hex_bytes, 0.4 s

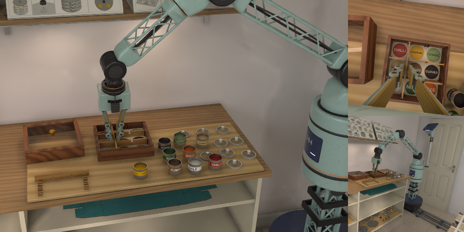R -218 1011 1701, -4 98 17, 98 0 22, 16. Camera 1066, 1 47 88, 100 -2 0

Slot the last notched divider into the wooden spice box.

8337E96AC800800800E8B
